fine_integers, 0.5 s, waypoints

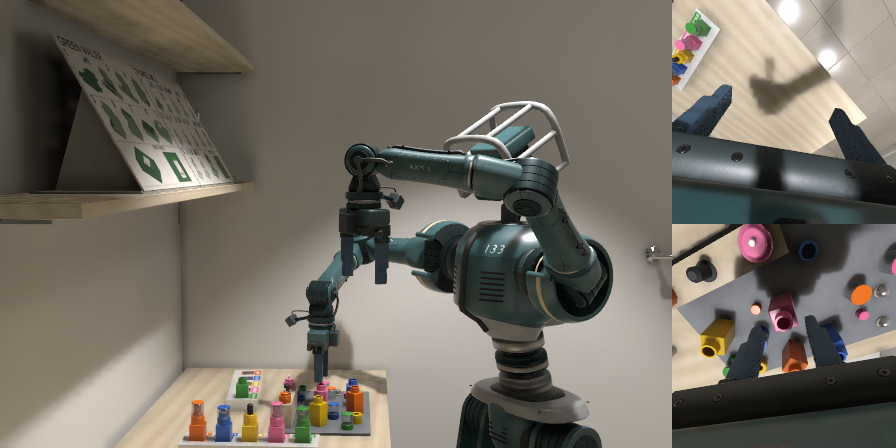R 323 -359 962, -1 -1 -100, -65 -76 1, 46. L 488 130 1289, 0 0 -100, 0 100 0, 110. Base. Camera 1217 1366 1485, -48 -88 -7, -88 48 0
32348,-35935,96171,29400,-10755,-23,4627,48820,12952,128876,5,31415,-6,11000,0,0,0

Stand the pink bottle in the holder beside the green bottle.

32331,-35909,91763,29722,-9816,-20,4627,48834,12960,128869,5,31417,-10,11000,-6,8,0
